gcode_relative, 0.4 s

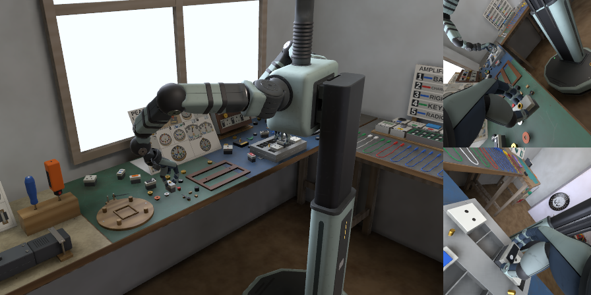R 283 -321 71, 0 -1 -100, -98 19 0, 40, tips 13 12 104, 20 65 105, 6 65 105, -8 36 47. L 394 337 108, -1 -1 -100, 18 98 -1, 16, tips 10 -26 104, 19 -54 105, 5 -55 105, -8 -36 47. Base. Camera -527 1239 800, 55 -73 -40, -80 -59 -2

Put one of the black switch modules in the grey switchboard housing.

T1 G91 G1 X0.6 Y-0.4 Z-1.9 A0.0 B0.0 C0.0 S24.3
T2 G91 G1 X0.0 Y0.0 Z0.0 A0.0 B0.0 C0.0 S1.2
T2 M100 (middle) -0.1 1.0 -1.2
